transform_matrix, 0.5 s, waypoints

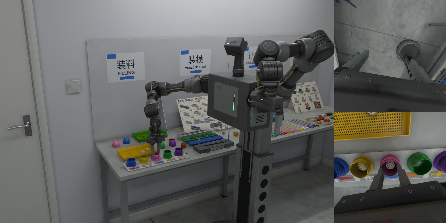R 418 -323 859, 0 0 -100, -99 -17 0, 35. L 357 522 1286, 0 0 -100, 0 -100 0, 110. Base. Camera 1178 1307 1660, -44 -85 -28, -89 46 0
right matrix: 0.171 -0.985 0.002 0.418 -0.985 -0.171 -0.002 -0.323 0.003 -0.001 -1.000 0.859; gripper: 0.035
left matrix: 1.000 0.000 0.000 0.357 0.000 -1.000 -0.001 0.522 0.000 0.001 -1.000 1.286; gripper: 0.110
base: 0.000 0.000 0.000

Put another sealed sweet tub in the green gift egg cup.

right matrix: 0.180 -0.984 0.001 0.426 -0.984 -0.180 -0.002 -0.357 0.003 -0.001 -1.000 0.877
